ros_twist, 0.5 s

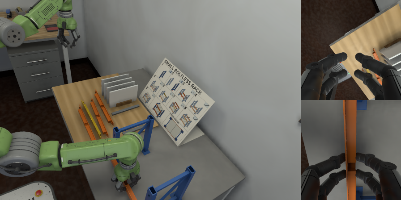R 502 -326 58, 0 0 -100, 100 1 0, 12, tips 18 -13 146, 18 15 146, -18 14 146, -18 -14 145. L 517 413 300, 0 0 -100, 84 -55 0, 14, tips 18 15 147, 18 -15 147, -18 -14 147, -18 15 146. Base. Camera 281 -673 872, 47 60 -65, 85 -52 13

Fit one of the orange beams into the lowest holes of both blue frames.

right_twist: {linear: {x: 0.018, y: -0.001, z: -0.004}, angular: {x: -0.01, y: 0.00, z: 0.01}}
right_gripper: {position: 0.000}
right_thumb: {thumb_x: 0.000, thumb_y: 0.000, thumb_z: 0.000}
right_index: {index_x: 0.000, index_y: 0.000, index_z: 0.000}
right_middle: {middle_x: 0.000, middle_y: 0.000, middle_z: 0.000}
right_ring: {ring_x: 0.000, ring_y: 0.000, ring_z: 0.000}
left_twist: {linear: {x: 0.000, y: 0.000, z: 0.000}, angular: {x: 0.00, y: 0.00, z: 0.00}}
left_gripper: {position: 0.014}
left_thumb: {thumb_x: 0.000, thumb_y: 0.000, thumb_z: 0.000}
left_index: {index_x: 0.000, index_y: 0.000, index_z: 0.000}
left_middle: {middle_x: 0.000, middle_y: 0.000, middle_z: 0.000}
left_ring: {ring_x: 0.000, ring_y: 0.000, ring_z: 0.000}
cmd_vel: {linear: {x: 0.000, y: 0.000}, angular: {z: 0.000}}
